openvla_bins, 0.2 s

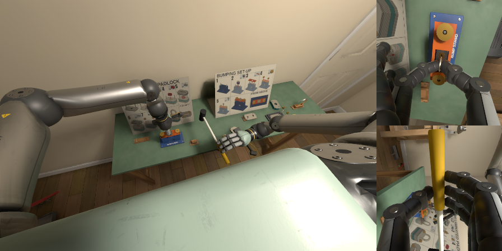R 158 106 600, -92 37 -12, -7 -46 -88, 12, tips 0 -16 145, 23 15 146, 0 14 146, -23 13 146. L -109 24 707, 7 43 90, 27 86 -43, 0, tips 0 9 144, 23 -76 146, 0 -5 145, -23 -77 145. Base. Head -16 58. Camera 1599, 0 -52 -85

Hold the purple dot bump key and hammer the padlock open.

128 128 128 128 128 128 0 128 128 128 128 128 128 128 128 128 128 128 128 128 128 129 128 128 128 0 128 128 128 128 128 128 128 128 128 128 128 128 128 128 128 128 128
